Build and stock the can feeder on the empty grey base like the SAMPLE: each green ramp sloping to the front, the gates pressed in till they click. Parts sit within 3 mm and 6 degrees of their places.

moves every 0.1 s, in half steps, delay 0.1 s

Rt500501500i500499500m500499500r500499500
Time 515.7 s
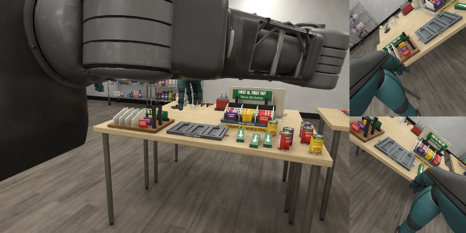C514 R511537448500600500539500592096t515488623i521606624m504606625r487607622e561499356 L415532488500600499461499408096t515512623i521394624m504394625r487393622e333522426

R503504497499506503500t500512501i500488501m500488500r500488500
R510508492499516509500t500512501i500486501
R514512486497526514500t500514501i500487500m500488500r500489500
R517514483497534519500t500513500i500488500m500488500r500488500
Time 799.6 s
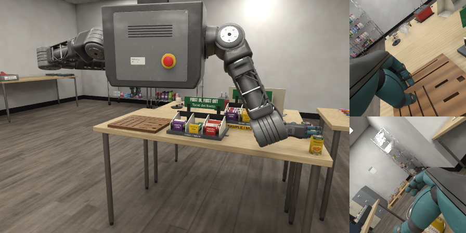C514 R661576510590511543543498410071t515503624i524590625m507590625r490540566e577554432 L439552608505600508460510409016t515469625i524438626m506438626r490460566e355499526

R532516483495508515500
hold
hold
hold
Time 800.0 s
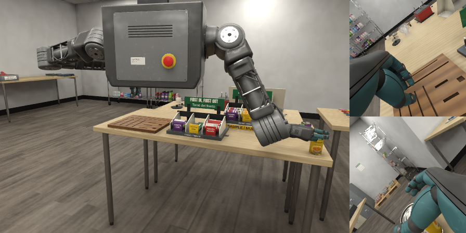C514 R666579507590520538539499408071t515503624i524590625m507590625r490540566e579554433 L439552608505600508460510409016t515469625i524438626m506438626r490460566e355499526

hold
R504520502
R505540504
R503554505
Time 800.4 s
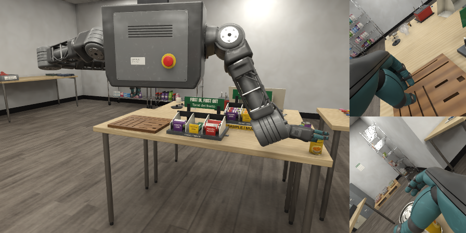C514 R667582507590520538539499408071t515503624i524590625m507590625r490540566e578555434 L439552608505600508460510409016t515469625i524438626m506438626r490460566e355499526

R501552502
R500552500e499506517
R500544500e501504516
R500528500e502502511
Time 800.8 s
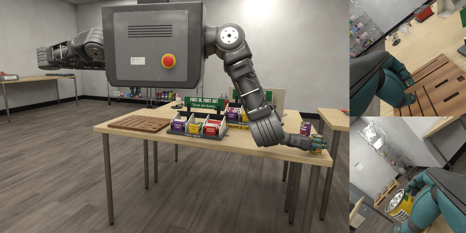C514 R667592508590520538539499408071t515503624i524590625m507590625r490540566e577556437 L439552608505600508460510409016t515469625i524438626m506438626r490460566e355499526

hold
hold
Rt500505500i500495500m500495500
hold
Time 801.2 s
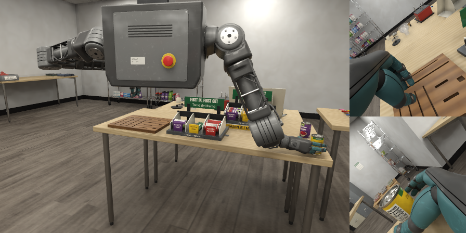C514 R667594508590520538539499408071t515504624i524589625m507590625r490540566e578556439 L439552608505600508460510409016t515469625i524438626m506438626r490460566e355499526

Rt500505500i500495500m500495500
Rt500505500i500495500m500495500
Rt500505500i500495500m500495500
Rt500505500i500495500m500495500
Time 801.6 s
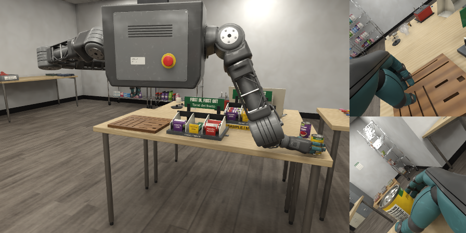C514 R667594508590520538539499408057t515510624i524582625m506583625r490540566e578556438 L439552608505600508460510409016t515469625i524438626m506438626r490460566e355499526

Rt500504500i500495500m500495500
Rt500504500i500495500m500495500
Rt500499500i500500499m500495500
Rt501517498i499492499m500493499r500500499
Rt503535491i498484497m499486495r500500497
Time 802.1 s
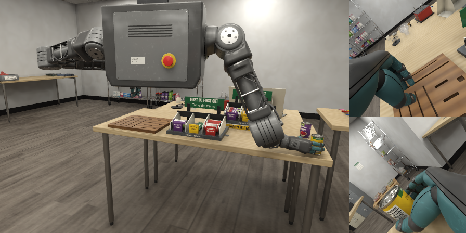C514 R667594508590520538539499408050t515512624i524578625m506577625r490540566e578556438 L439552608505600508460510409016t515469625i524438626m506438626r490460566e355499526

Rt505549483i498477495m499479493
R500498500t505547483m499479492r500500497
R500484500t505548482i498474494m499476492r500500497
R500470500t505547482
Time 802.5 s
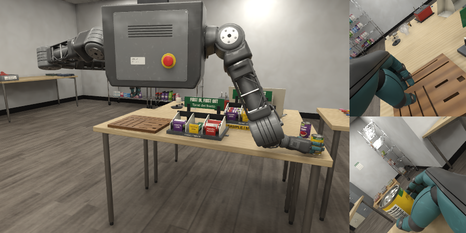C514 R667594508590520538539499408046t515516624i524577625m506577625r490540562e578556438 L439552608505600508460510409016t515469625i524438626m506438626r490460566e355499526

R502460499i498474493r500501497
R502464499
R500476500
Rr500501498
